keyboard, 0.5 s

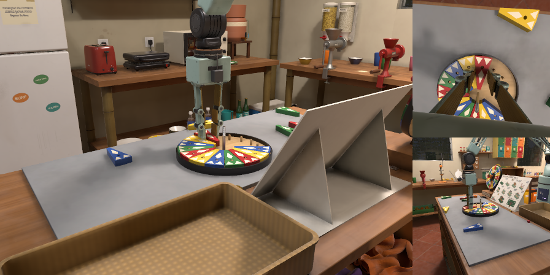R 5 362 1071, 0 100 0, 85 0 53, 39. Base. Camera 431, 0 34 94, 100 1 0

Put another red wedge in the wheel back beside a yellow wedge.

> f1 q1 z23
